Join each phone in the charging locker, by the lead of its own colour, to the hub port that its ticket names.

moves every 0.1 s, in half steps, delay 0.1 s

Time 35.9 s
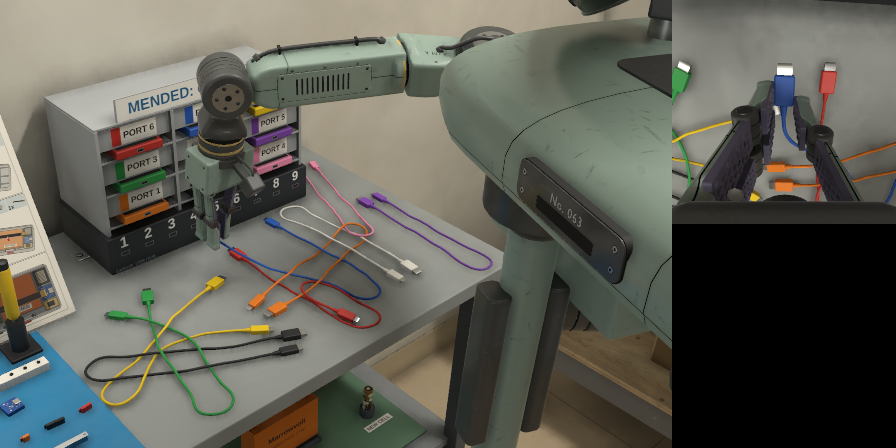C531 R457663513489599511571500571016e555600524

R426530476498506500500
R435530509
R454524532
R473512532
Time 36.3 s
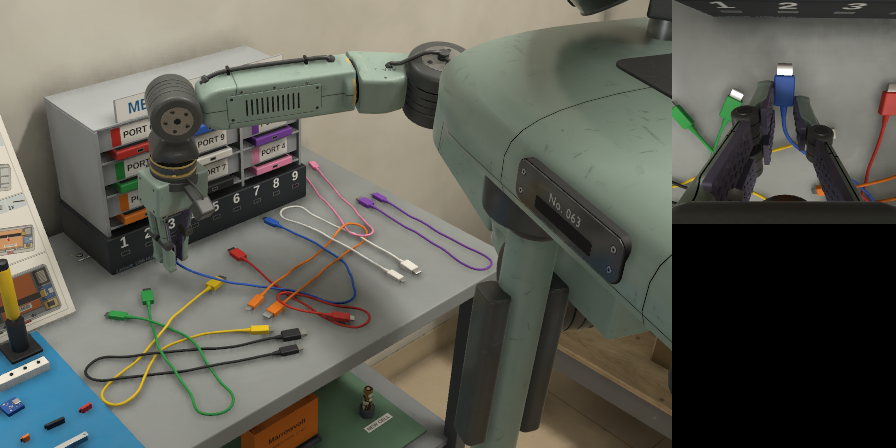C531 R443669510490599511573500568016e539605521

R484506521
hold
hold
hold
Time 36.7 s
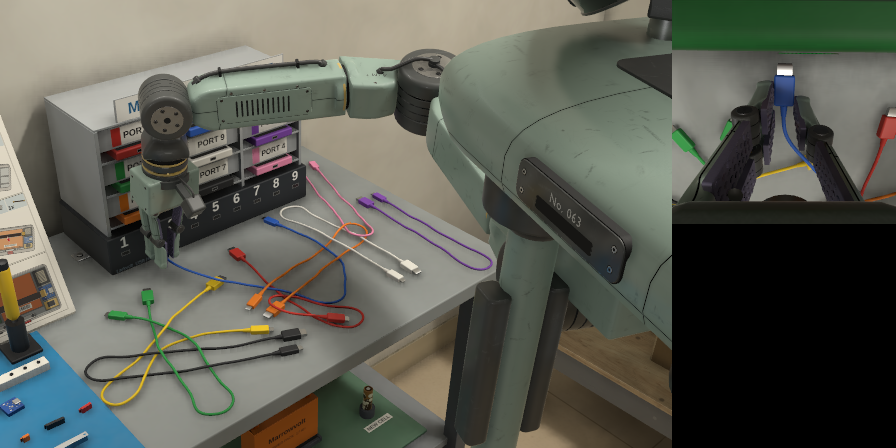C531 R440670514489599511573500568016e536607521

hold
R500500502
R498498504
R497498508
R495498508e494494496
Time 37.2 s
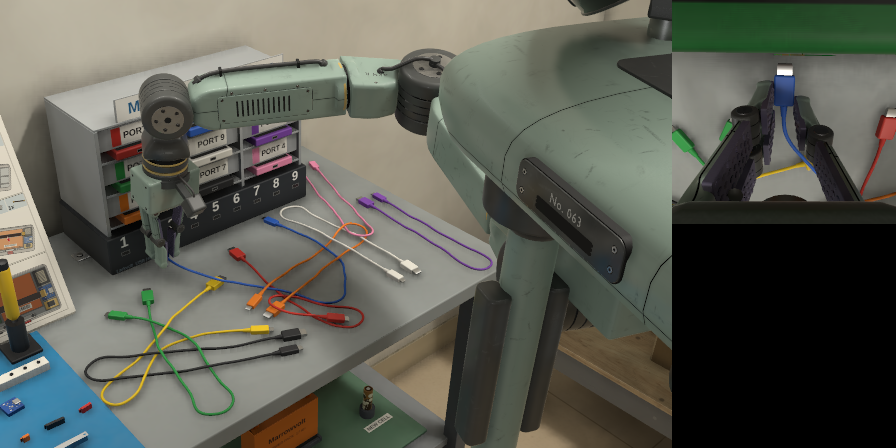C531 R440670514489599511573500568016e536607521

R493500507
R493500507
R493500509
R493500509
